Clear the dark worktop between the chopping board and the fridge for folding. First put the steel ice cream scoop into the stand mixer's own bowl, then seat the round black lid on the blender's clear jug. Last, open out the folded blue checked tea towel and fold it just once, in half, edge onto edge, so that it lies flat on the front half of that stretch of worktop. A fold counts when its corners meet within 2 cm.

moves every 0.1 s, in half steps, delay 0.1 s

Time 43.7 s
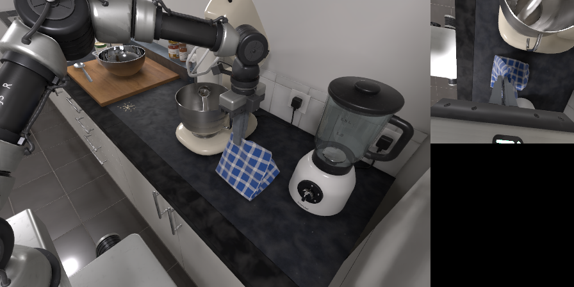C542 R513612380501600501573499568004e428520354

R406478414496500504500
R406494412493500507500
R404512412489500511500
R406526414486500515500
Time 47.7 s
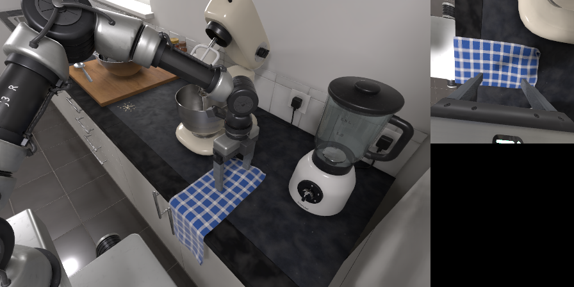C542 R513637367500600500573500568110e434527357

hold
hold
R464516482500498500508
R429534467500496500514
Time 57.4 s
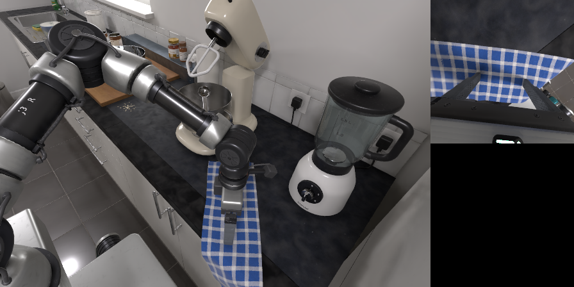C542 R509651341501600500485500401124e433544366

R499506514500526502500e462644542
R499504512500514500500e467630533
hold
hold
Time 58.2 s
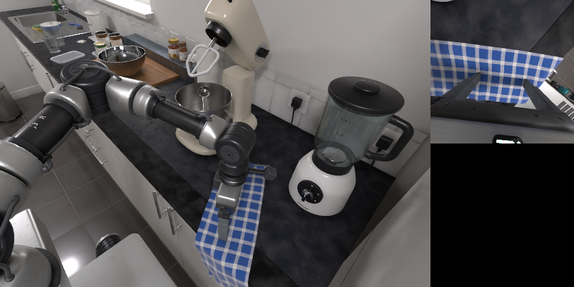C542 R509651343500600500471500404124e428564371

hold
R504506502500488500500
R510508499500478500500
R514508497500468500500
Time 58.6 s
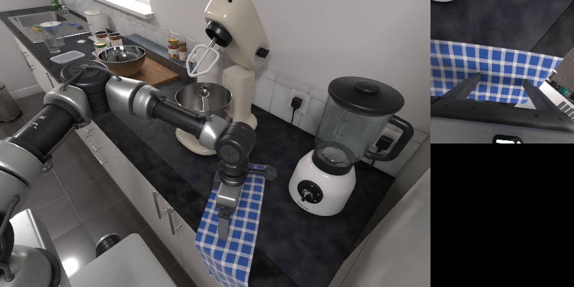C542 R510651343500600500475500403124e428564371

R515508495500464502500
R515508493500462502500
R513508493500462502500
R511508493500462500500e514510497
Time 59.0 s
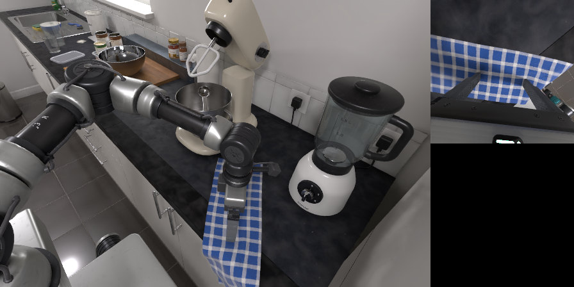C542 R512651342500600500493500400124e431563370

R509508493500460500500
R507508493500460500500
R507508495500460500500
R504508496500460500500
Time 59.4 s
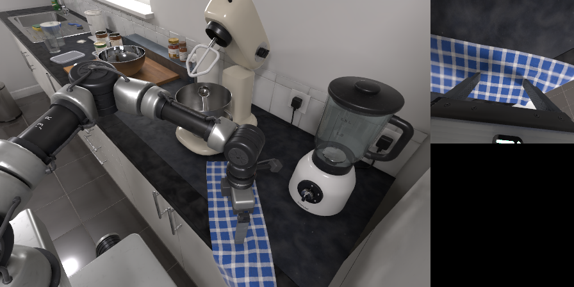C542 R514651341500600500514500401124e433563370

R500508498500460500500
R496508500500460502500
R492508503500460502500e496504502
R485508509500460502500
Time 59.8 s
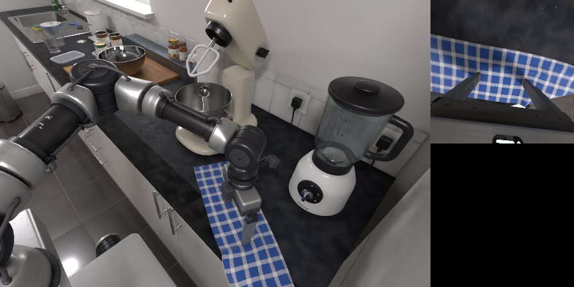C542 R514651340500600500535500406124e433562370

R478508514500460500500
R471508523500460500500
R465508533500460500500
R459508544500462502500e453502509
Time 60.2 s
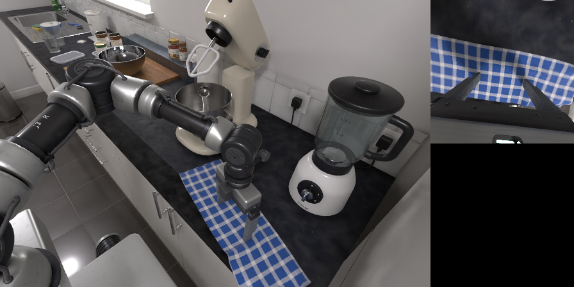C542 R511651342500600500555500417124e429562371

R457508552500466502500
R466508541
R479508524500488500500
hold
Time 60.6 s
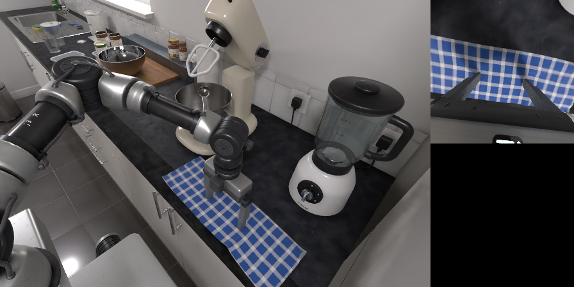C542 R505651349500600500568500427124e422562372

hold
hold
R498466502
R498424500e490460495
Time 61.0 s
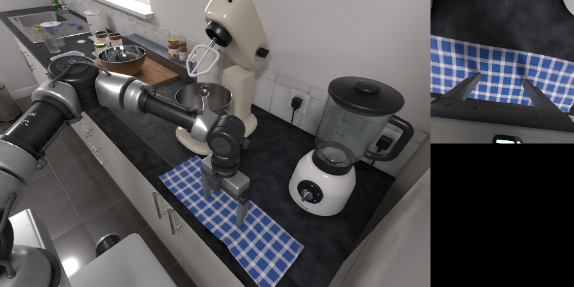C542 R505650349500600500569500428124e421561372

R501386490e491444491
R502374480e497438488
R505374472e504436484
R505374466e506436482
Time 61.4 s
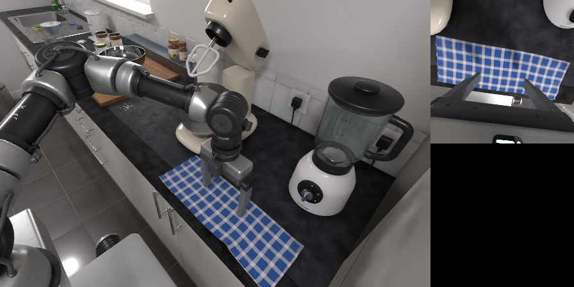C542 R505630347500600500569500428124e420551370

R506376462e510436479
R506384464e510442479
R503418474
R501456486
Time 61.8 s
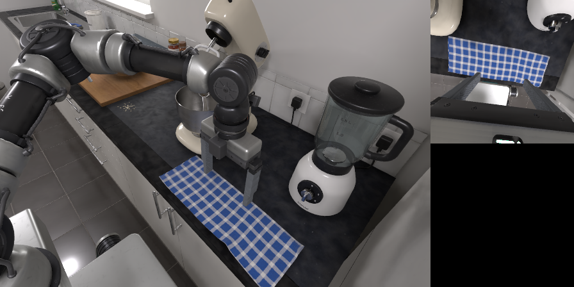C542 R506611341500600501569500428124e421541366

hold
R500498500
hold
hold
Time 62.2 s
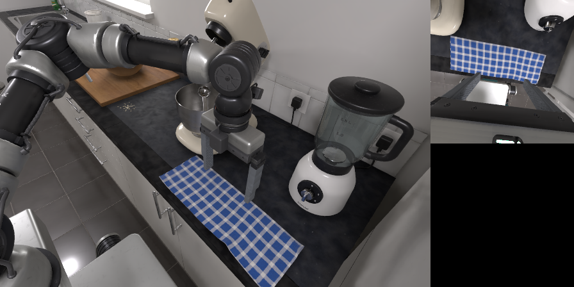C542 R506609341500600500569500428124e422540366

hold
hold
hold
hold
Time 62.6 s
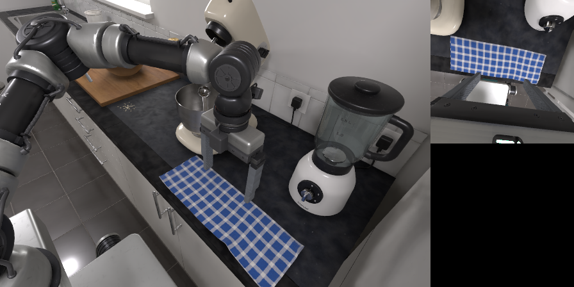C542 R506609341500600500569500428124e422540366

hold
hold
hold
hold
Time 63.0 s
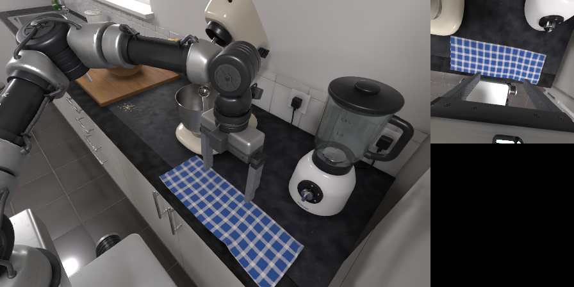C542 R506609341500600500569500428124e422540366

done
